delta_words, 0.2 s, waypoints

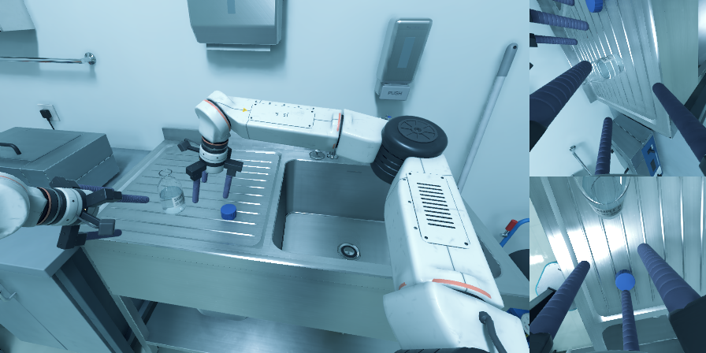R -160 433 566, -23 97 11, -40 -20 90, 83. L -333 390 444, 24 65 72, -20 76 -62, 103. Camera 805, 0 56 83, 100 0 0

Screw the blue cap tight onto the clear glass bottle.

R right 16 down 1 away 1 tipnear 1 ccw 7 tipright 5 L right 16 down 16 away 46 tipaway 0 close 1
